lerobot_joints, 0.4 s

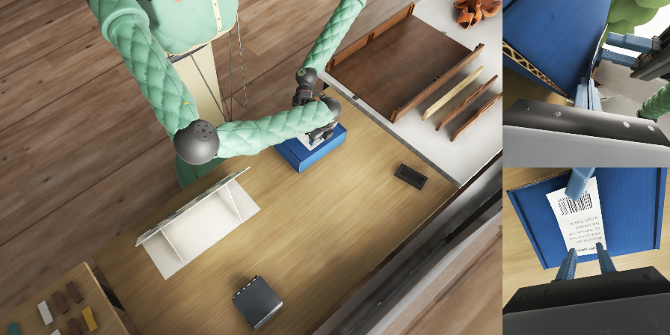R joints 77 8 -113 94 83 -68 87, 594 180 104, -15 -1 -99, -4 100 -1, 36. L joints 33 65 -95 122 -75 -31 35, 499 183 93, 69 -67 -28, 26 -13 96, 0. Torso joints 901. Base. Camera 1163 -440 1333, -43 25 -87, 57 82 -5
{"right_j1.pos": 77.3, "right_j2.pos": 7.6, "right_j3.pos": -112.7, "right_j4.pos": 93.9, "right_j5.pos": 83.2, "right_j6.pos": -67.6, "right_j7.pos": 86.6, "right_grip.pos": 33, "left_j1.pos": 33.2, "left_j2.pos": 64.7, "left_j3.pos": -94.7, "left_j4.pos": 121.8, "left_j5.pos": -75.1, "left_j6.pos": -30.8, "left_j7.pos": 35.4, "left_grip.pos": 0, "t1.pos": 901.4, "forward.pos": 0.0, "left.pos": 0.0, "turn_left.pos": 0.0}

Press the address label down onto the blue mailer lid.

{"right_j1.pos": 75.9, "right_j2.pos": 7.3, "right_j3.pos": -113.2, "right_j4.pos": 92.9, "right_j5.pos": 81.7, "right_j6.pos": -66.7, "right_j7.pos": 86.7, "right_grip.pos": 33, "left_j1.pos": 33.3, "left_j2.pos": 64.7, "left_j3.pos": -94.6, "left_j4.pos": 121.6, "left_j5.pos": -75.2, "left_j6.pos": -30.6, "left_j7.pos": 35.7, "left_grip.pos": 0, "t1.pos": 901.2, "forward.pos": 0.0, "left.pos": 0.0, "turn_left.pos": 0.0}
